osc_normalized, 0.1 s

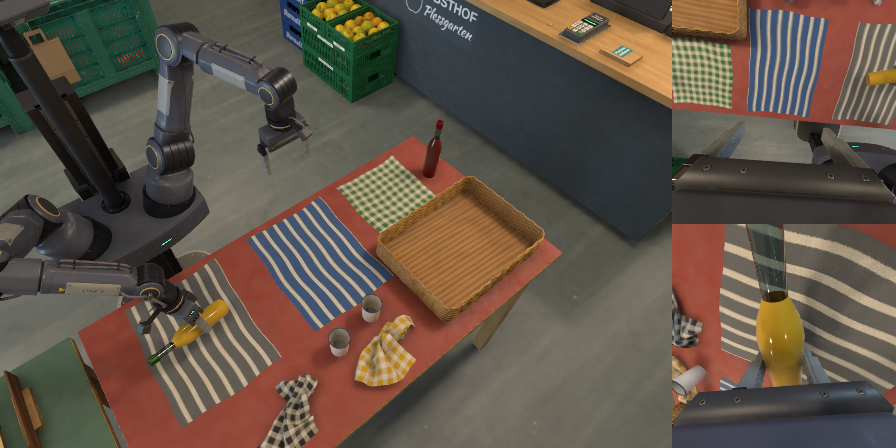R 495 9 93, 23 19 -95, -89 -36 -28, 48. L 387 407 384, 0 0 -100, 0 -100 0, 110. Base. Camera 1118 1 1216, -47 36 -80, 62 78 -1

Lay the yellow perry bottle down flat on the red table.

[-0.065, 0.016, -0.009, 0.058, 0.076, -0.069, 0.31, 0.000, 0.000, 0.000, 0.000, 0.000, 0.000, -1.00, 0.000, 0.000, 0.000]
